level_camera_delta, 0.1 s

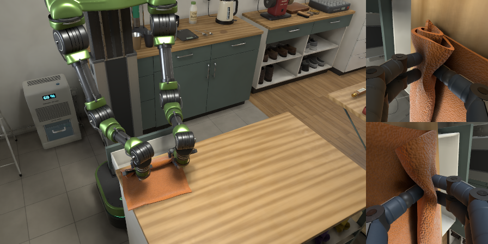R -196 1062 974, -33 70 64, -32 -72 62, 8, tips 0 -12 144, 12 13 146, -12 13 147. L -23 1062 1051, -32 70 64, 32 71 -63, 11, tips 0 14 145, 12 -14 147, -12 -14 147. Base. Camera 1901, 1 62 78, 100 -2 0

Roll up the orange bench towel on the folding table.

R502500496483500491512t500493501i500505500m500505499 L502499496483500491511t500506500i500495501m500496499 B500500500
